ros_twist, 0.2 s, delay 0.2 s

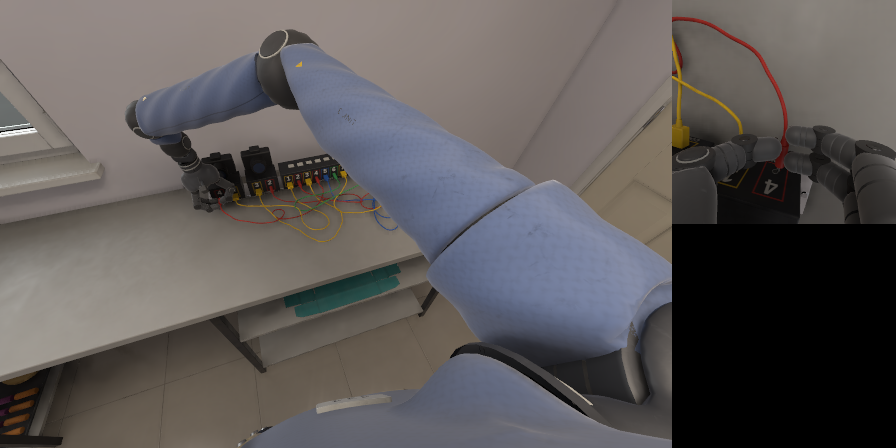R 898 155 48, 5 -14 -99, -12 98 -15, 3, tips 0 -14 159, 15 11 160, -15 11 161. Base. Head -19 49. Camera 133 -26 709, 62 -21 -76, -32 -95 0

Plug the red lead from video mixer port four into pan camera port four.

twist: {linear: {x: 0.004, y: -0.006, z: -0.011}, angular: {x: -0.04, y: -0.18, z: -0.02}}
gripper: {position: 0.000}
thumb: {thumb_x: 0.000, thumb_y: 0.000, thumb_z: 0.000}
index: {index_x: 0.000, index_y: 0.000, index_z: 0.000}
middle: {middle_x: 0.000, middle_y: 0.000, middle_z: 0.000}
cmd_vel: {linear: {x: 0.000, y: 0.000}, angular: {z: 0.00}}
head: {pan: 0.00, tilt: 0.00}
